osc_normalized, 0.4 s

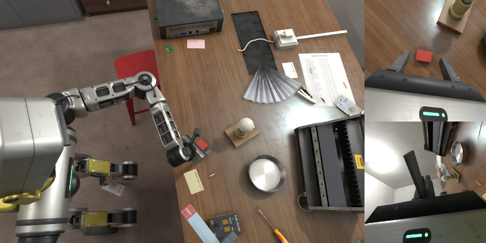R 571 -185 270, 80 60 -10, -8 -5 -100, 3. L 530 143 47, 46 39 -80, 64 -77 0, 76. Camera 433 -118 1001, 3 36 -93, 100 -5 1

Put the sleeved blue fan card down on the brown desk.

[0.000, 0.000, 0.000, 0.000, 0.000, 0.000, 0.89, 0.039, 0.035, -0.153, 0.000, 0.000, 0.000, -0.37]
